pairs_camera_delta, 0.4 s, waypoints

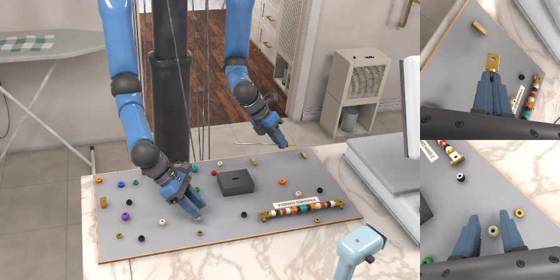R -33 197 1242, 65 71 26, -27 54 -80, 32. L 241 12 1447, 59 73 35, 50 2 -87, 4. Base. Camera 921, 3 -82 -57

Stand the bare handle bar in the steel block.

R: position x=+0 y=+0 z=+0 | L: position x=-44 y=+9 z=-34 rotation rx=-20.1 ry=-14.0 rz=+1.5 grip=-4 | base forward=+0 left=+0 turn_left=+0.0
